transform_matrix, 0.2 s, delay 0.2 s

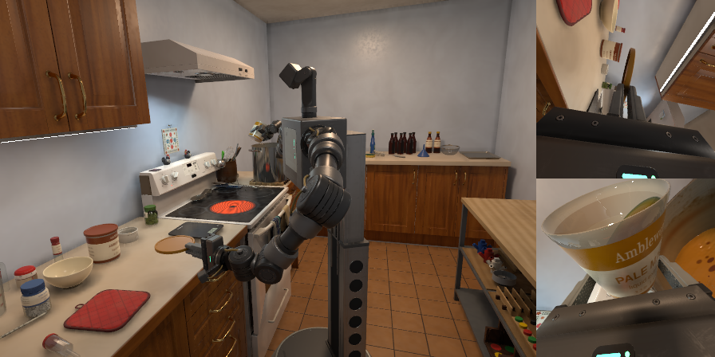R 142 -1030 1283, 51 -80 -32, -76 -24 -60, 106. L 539 356 1075, 74 -67 -1, 0 0 100, 8. Base. Camera 425 1300 1495, -14 -96 -22, -99 16 -4
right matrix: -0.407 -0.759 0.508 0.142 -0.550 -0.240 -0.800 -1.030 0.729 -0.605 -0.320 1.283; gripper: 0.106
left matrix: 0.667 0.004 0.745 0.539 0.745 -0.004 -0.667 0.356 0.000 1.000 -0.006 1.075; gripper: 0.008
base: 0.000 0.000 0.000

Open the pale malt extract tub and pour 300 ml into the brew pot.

right matrix: -0.298 -0.836 0.461 0.134 -0.503 -0.273 -0.820 -1.031 0.811 -0.476 -0.340 1.283; gripper: 0.097
left matrix: 0.667 0.004 0.745 0.538 0.745 -0.001 -0.667 0.357 -0.002 1.000 -0.004 1.075; gripper: 0.000
